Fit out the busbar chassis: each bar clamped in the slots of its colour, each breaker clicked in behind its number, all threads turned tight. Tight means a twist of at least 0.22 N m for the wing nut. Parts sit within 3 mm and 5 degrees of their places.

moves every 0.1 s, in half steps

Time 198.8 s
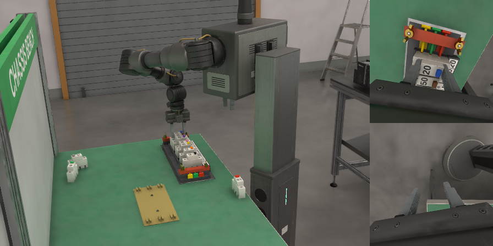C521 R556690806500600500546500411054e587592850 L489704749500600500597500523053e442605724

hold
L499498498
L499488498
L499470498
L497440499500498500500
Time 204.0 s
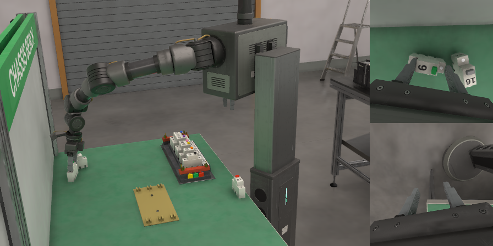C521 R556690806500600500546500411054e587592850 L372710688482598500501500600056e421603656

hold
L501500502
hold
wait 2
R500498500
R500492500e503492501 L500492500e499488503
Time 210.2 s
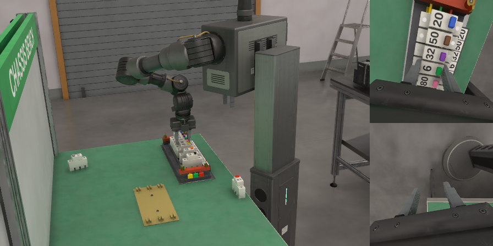C521 R556686806500600500546500411054e587588850 L494704728495598518597500523044e440612716

hold
hold
hold
L500498500500500500500
hold
hold
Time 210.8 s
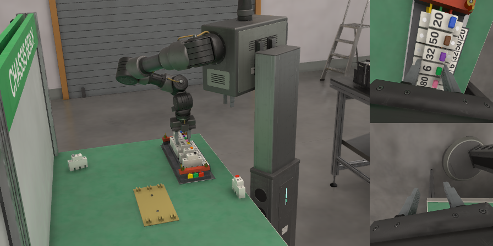C521 R556686806500600500546500411054e587588850 L494704728495598518597500523044e439612716

hold
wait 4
L500500500500500500510
L502498499
hold
hold
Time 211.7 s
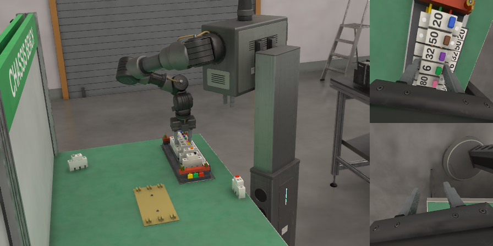C521 R556686806500600500546500411054e587588850 L494703728495598518597500523054e440611716

L500496500
L500482500
R500500500 L497460499
L493430498
L476414498498500501508
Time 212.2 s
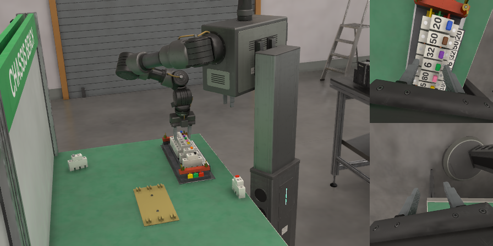C521 R556686806500600500546500411054e587588850 L494698727495598518597500523054e440605719

L440426491496496499500
L401452483495494498500
L369478477495492498500e410454326
L356494474496492499500e428466322
L354500474496492499500e453476332
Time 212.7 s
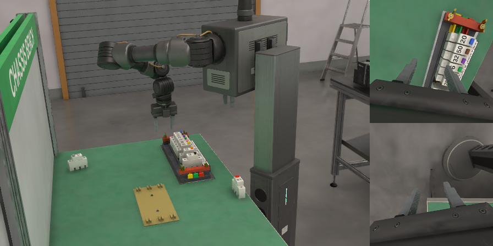C521 R556686806500600500546500411054e587589850 L470685724496599514596500528062e423589691

L357498478496492499500e469480350
L360498481496492499500e483480379
L356498480496492499500e494482403
L355500478495492498500e498484427
L354502476495492498500e501486449
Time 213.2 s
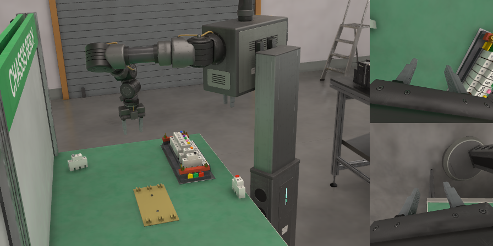C521 R556686806500600500546500411054e587589850 L434685719496600509594500534062e419585663

L354500476496490499500
L357500478496492499500
L357498478496492499500
L355500478496492499500
L355510478494490500500
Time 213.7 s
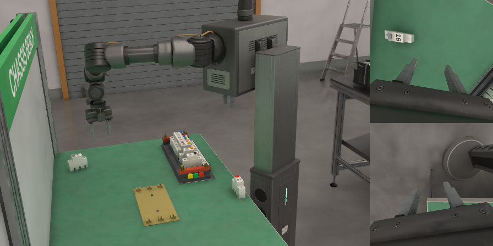C521 R556686806500600500546500411054e587588850 L399685713498600506591499541062e419584660

L364524479494492500500
L386548482496494499500
L411566486496494499500
L449566494
L478554499494500500500
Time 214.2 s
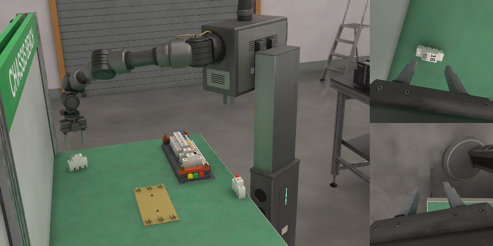C521 R556686806500600500546500411054e587588850 L373696709500600502589499546062e421596680

L498532501496500501500
hold
hold
hold
hold
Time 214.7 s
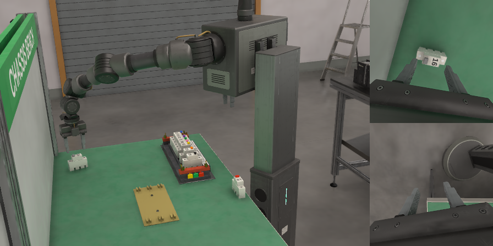C521 R556686806500600500546500411054e587588850 L373700709499600500589500546062e423600683

L501522502
L500542500499502498500
L502554499
L500548500
L500532500
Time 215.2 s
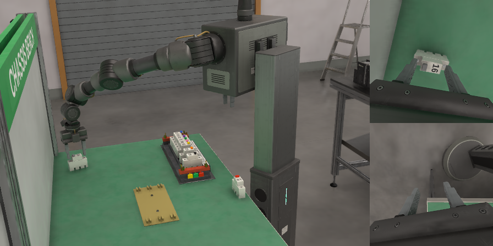C521 R556686806500600500546500411054e587588850 L373708709500600500589500546062e426609689

hold
hold
L499500498501500502471
L500500500
L500500500
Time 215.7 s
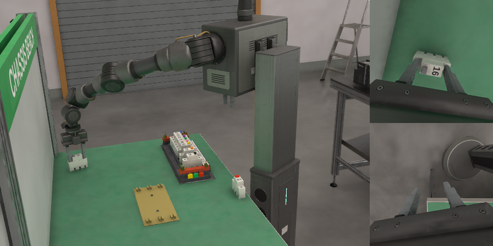C521 R556686806500600500546500411054e587588850 L373711709500600500589500546048e427611689

hold
hold
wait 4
L500484500
L500466500
L500430500
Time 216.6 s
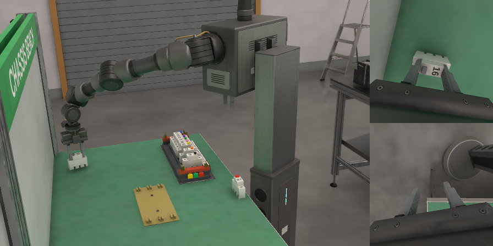C521 R556686806500600500546500411054e587588850 L373708709499600500589500546044e425608687

L502400499
L502382499
L502386499499500498500
L502410499
L501442502
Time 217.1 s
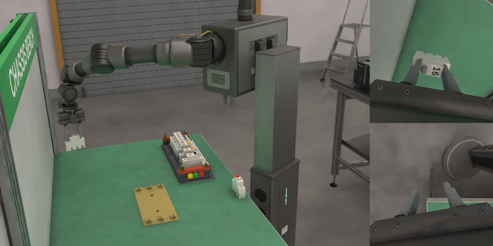C521 R556686806500600500546500411054e587588850 L373684709500600500589500546044e420588678

L500472500
L500490500
hold
hold
hold
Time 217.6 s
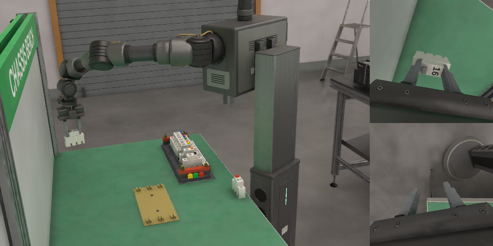C521 R556686806500600500546500411054e587588850 L373680709500600500589500546044e420586677

B498500500
B492500499
B482500497
B473500495
B463500494
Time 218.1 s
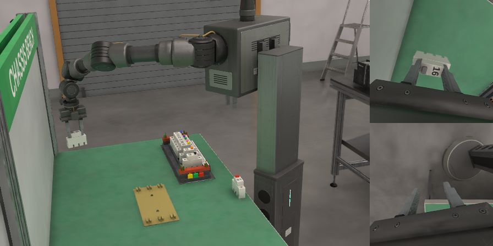C521 R560686802501600500546500411054e592588845 L377681706501600500589500545044e425586673

L506492494 B455500492
B448500491
B443501490
B437501489
B432501489
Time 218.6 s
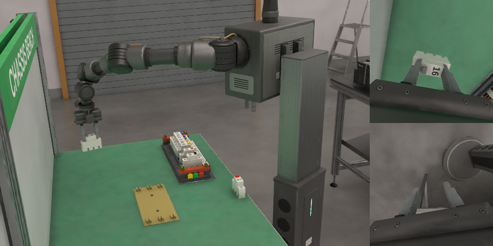C521 R581686785500600500543500410054e617588824 L395681694500600500591500542044e443586659

B430501490
B429501489
B429501489
B430501490
B432501490
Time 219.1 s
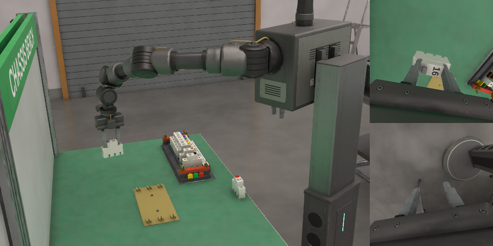C521 R614686754500600500539500408054e648588795 L423680673500600500592500538044e468586637

B436500490
B440500491
B448500491
B454500491
B462500493
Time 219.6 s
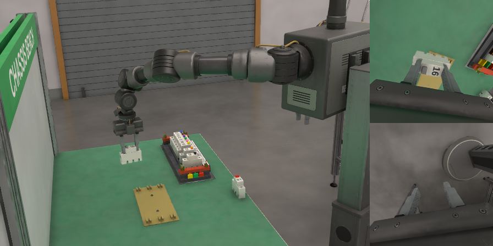C521 R636686731500600501536501407054e672588772 L443680656500600500594500535044e487586619

B470500495
B481500496
B490500498
hold
hold
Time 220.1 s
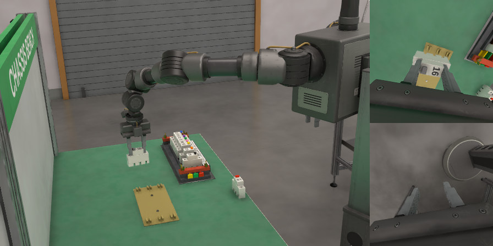C521 R644686724500600501535501406054e680588764 L450680651500600500594500534044e492586613

hold
hold
hold
hold
hold
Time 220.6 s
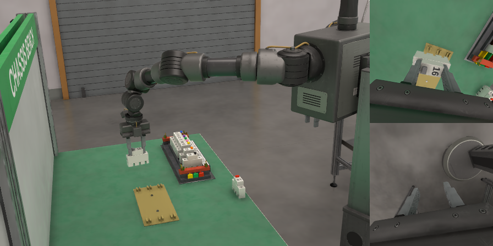C521 R643686724500600500535500406054e679588764 L449680651500600500594500534044e492586614

hold
L501500502500498500500
L508494506500488500500
L519490512500472500500
L534488526500446500500
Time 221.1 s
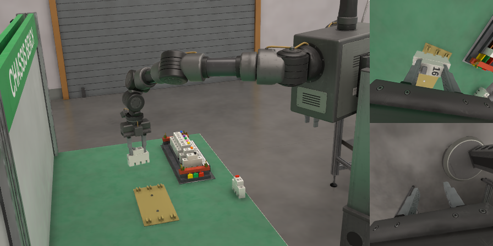C521 R643686725500600500535500406054e679588764 L450680652500600500592500539044e492585613

L548492536500422500500
L561496547500404500500
L564496552500396500500
L566498551499392498500e507506514
L566498551500392500500e507502521
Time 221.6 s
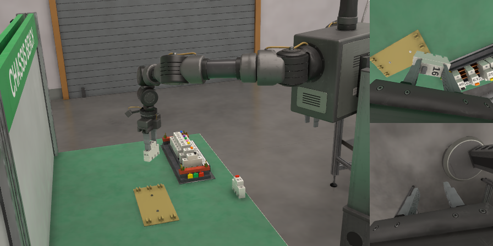C521 R643686725500600500535500406054e679588764 L464679663500600500535500594044e492587614

L566498551500392500500e507498527
L566498551500392500500e509498531
L566498549501392497500e509494531
L564498550502394499500e511492532
L566498551500392500500e514496542
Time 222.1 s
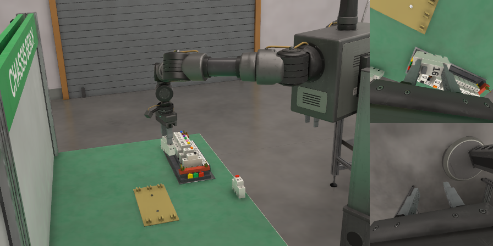C521 R643686725500600500535500406054e679588764 L480679675500600500448500585044e495587621

L566500549500392500500e515498543
L566502551499390498500e519500548
L564504552500392500500e522506545
L561508549500398500500e523506547
L557514544500406500500e523510543
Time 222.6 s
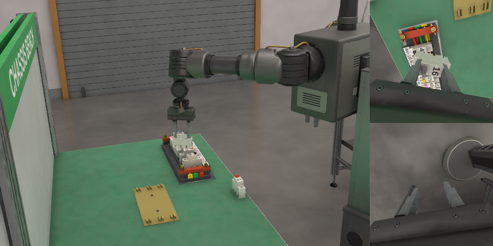C521 R643686725500600500535500406054e679588764 L496680688500600500401500512044e500587632

L542520530502430499500e516514533
L527522518502456499500
L511514507502480499500
hold
hold
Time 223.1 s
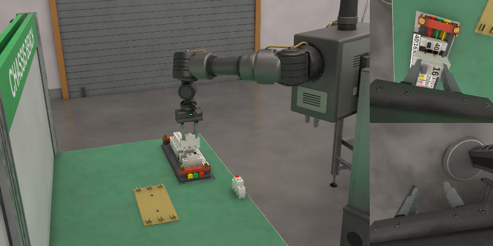C521 R643686725500600500535500406054e679588764 L502684692500600500403500477044e502590637

hold
hold
L502514499498500501500
L502532499
L501560497
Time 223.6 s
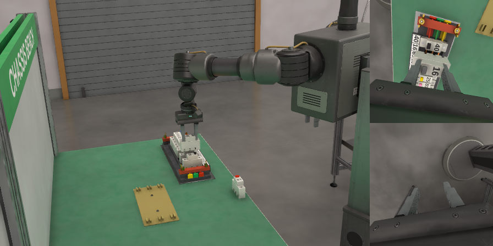C521 R643686725500600500535500406054e679588764 L502686692500600500403500477044e503592637

L500576500
L501574497
L500558500
L500542500
L500538500
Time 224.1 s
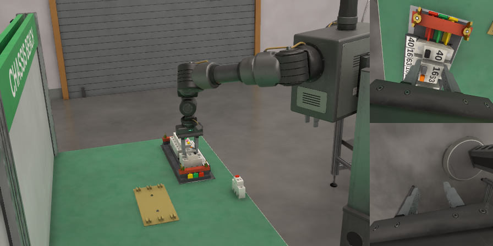C521 R643686725500600500535500406054e679588764 L502702692500600500403500477044e506603640

L500534500
L500528500
L500522500
L500514500
L500506500
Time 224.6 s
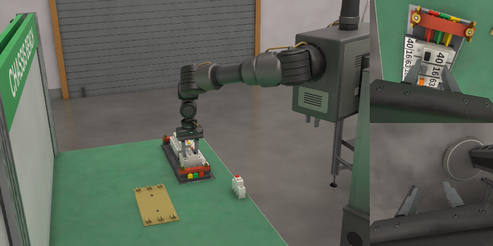C521 R644686724500600500535500406054e679589764 L502704692500600499403500477044e507604640

L500498500
L500496500
hold
hold
L501498502500500500510
hold
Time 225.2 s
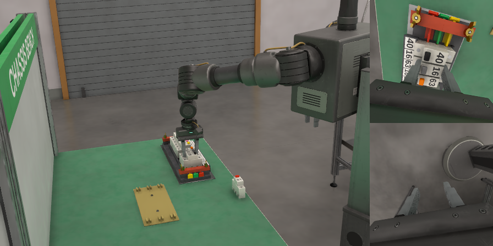C521 R643686725500600500535500406054e679588764 L502704692500600499403500477044e507604640

hold
hold
L500492500
L499478498e493480498
L502454495502502499500e483462487
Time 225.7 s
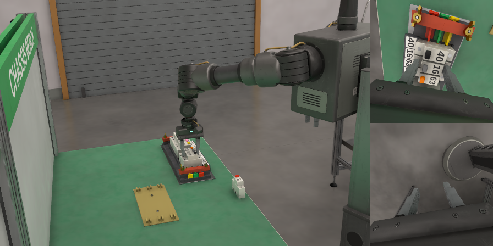C521 R643686725500600500535500406054e679588764 L503702692500600499403500477054e506603640

L507428489502508499500
L524418473500522500508
L544428449498542501500
L565452425498562501500
L578476407500576500500
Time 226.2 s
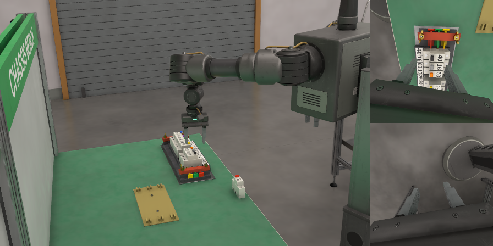C521 R643686725500600500535500406054e679588764 L510686684499600500400499503062e499591630

L587494398499584498500e475482445
L592500394499588498500
L591502395497588499500
L591502395497588499500
L591510395497588499500
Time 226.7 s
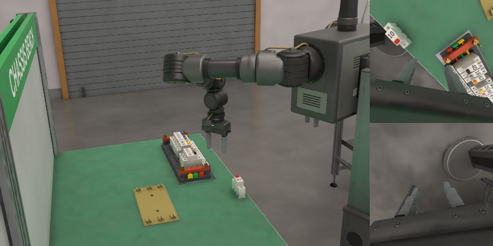C521 R643686725500600500535500406054e679589764 L531685658499600500427499568062e494589619

L589520397499586498500
L579538409500576500500
L561560430500558500500e512562511
L539568455498538501500e513566506
L518558479497518499500e509550497
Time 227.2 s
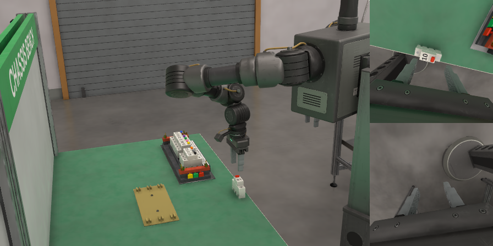C521 R643686724500600500535500406054e679588764 L548695639499600500475500597062e496601620

L506536494499506498500
L500516500
hold
hold
hold
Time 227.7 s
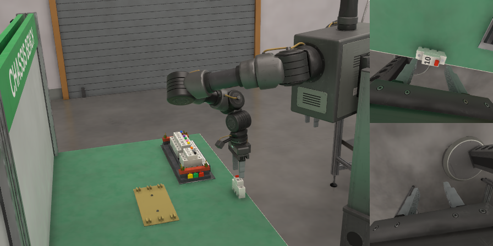C521 R643686724500600500535500406054e679589764 L549700638500600500478500598062e496605618

L500520500
L499542498
L499554496
L499548498
L500532500
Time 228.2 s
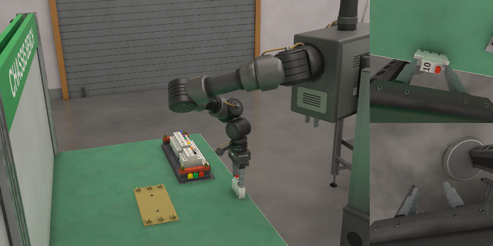C521 R643686724500600500535500406054e679588764 L549709637500600500478500598062e498612616

hold
hold
L500498500501500502471
hold
hold
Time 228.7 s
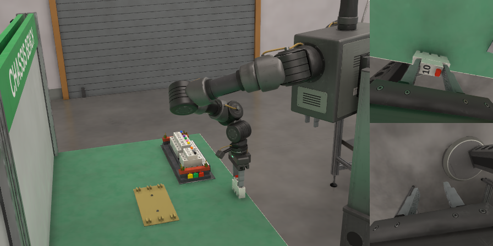C521 R643686725500600500535500406054e679588764 L549711638499600500478500598045e498613616

hold
hold
hold
L502482499
L501460502
L496420508499504498500
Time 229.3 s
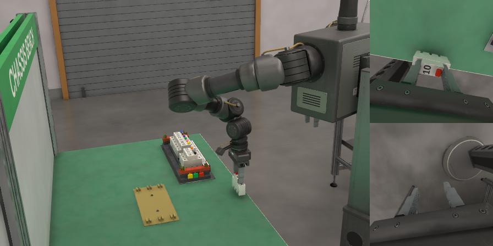C521 R643686724500600500535500406054e679589764 L549706638500600500478500598044e498611617

L487390517499512498500e487404524
L473374537500524500500e484382520
L457380559499538503500
L438412585498554501500
L422446605500568500500
